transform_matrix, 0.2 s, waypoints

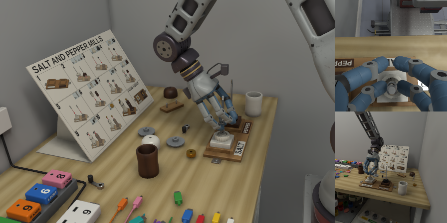R 600 -197 941, -58 0 -82, -1 100 1, 6, tips 19 -10 146, 18 11 146, -18 15 146, -18 -13 146. Base. Camera 435 616 1376, 34 -83 -44, -93 -36 -6
matrix: -0.815 -0.006 -0.579 0.600 -0.009 1.000 0.002 -0.197 0.579 0.007 -0.815 0.941; gripper: 0.006; thumb: 0.019 -0.010 0.146; index: 0.018 0.011 0.146; middle: -0.018 0.015 0.146; ring: -0.018 -0.013 0.146
base: 0.000 0.000 0.000

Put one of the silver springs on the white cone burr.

matrix: -0.816 -0.006 -0.578 0.600 -0.009 1.000 0.002 -0.197 0.578 0.007 -0.816 0.941; gripper: 0.026; thumb: 0.019 -0.021 0.147; index: 0.018 0.021 0.147; middle: -0.018 0.020 0.147; ring: -0.018 -0.020 0.147
